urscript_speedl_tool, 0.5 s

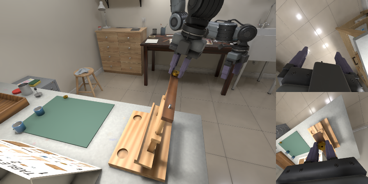R 129 212 437, -22 97 6, 79 22 -57, 25. L 488 344 659, 0 100 0, -87 0 -49, 94. Base. Camera 513, -2 56 83, 100 4 0

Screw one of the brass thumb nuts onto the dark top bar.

speedl(in_tool([0.000, -0.001, 0.001, 0.01, 0.01, 1.98]), a=5) # right
rq_move(206) # right
speedl(in_tool([0.000, 0.000, 0.000, 0.00, 0.00, 0.00]), a=5) # left
rq_move(0) # left
set_base([0.000, 0.000, 0.000])
